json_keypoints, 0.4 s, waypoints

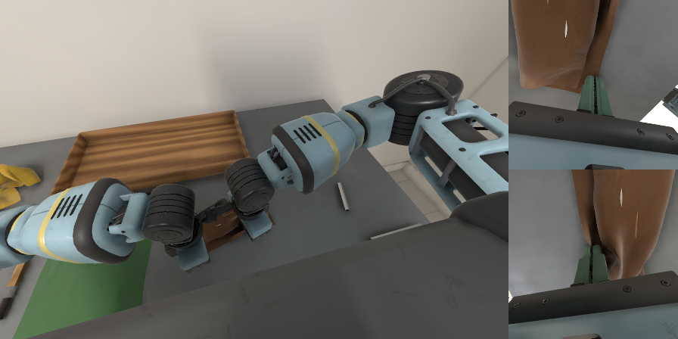R 350 -52 14, 3 2 -100, 96 29 4, 2. L 320 75 14, 0 0 -100, -98 -19 0, 2. Base. Head -14 52. Camera 161 -19 499, 60 -15 -78, -25 -97 0
{"right": {"points": [345.9, -54.4, 133.6, 339.1, -54.9, 13.3, 360.2, -48.5, 14.1]}, "left": {"points": [320.2, 74.4, 134.0, 309.2, 72.6, 14.0, 330.3, 76.7, 13.9]}, "base": [0.0, 0.0, 0.000], "head": [-0.250, 0.901]}

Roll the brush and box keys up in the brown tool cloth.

{"right": {"points": [349.0, -54.6, 154.7, 339.4, -56.0, 34.6, 362.2, -50.5, 35.0]}, "left": {"points": [326.7, 74.2, 155.7, 314.1, 71.7, 35.9, 336.8, 76.1, 35.6]}, "base": [-0.6, -0.1, 0.000], "head": [-0.243, 0.899]}
